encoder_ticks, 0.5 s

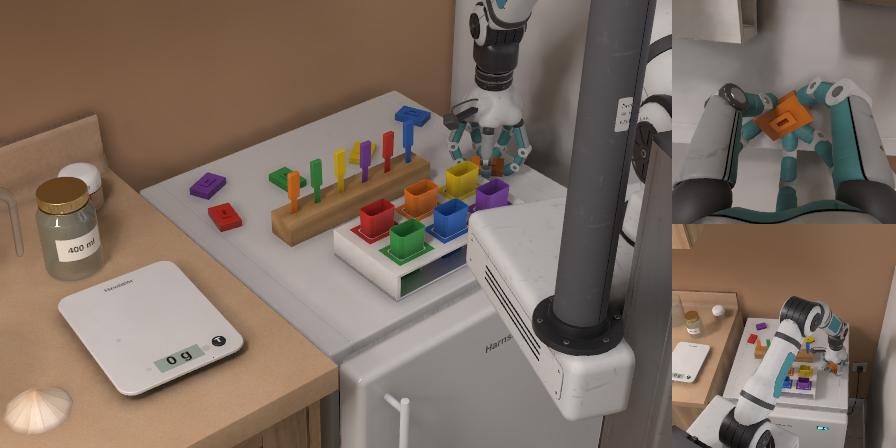R joints 2 53 90 0 37 24, 643 -22 14, 0 0 -100, 89 -45 0, 30, tips 0 -24 146, 31 -9 145, 6 22 143, -7 22 143, -32 -10 145. Torso joints 769. Base. Camera -811 638 1001, 79 -22 -57, -27 -96 -1
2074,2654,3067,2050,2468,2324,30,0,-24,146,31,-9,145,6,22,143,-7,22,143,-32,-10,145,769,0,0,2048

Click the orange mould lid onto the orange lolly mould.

2018,2492,3195,2049,2503,2229,15,0,1,131,-2,0,126,5,-7,128,-5,-6,130,1,0,126,769,0,0,2048
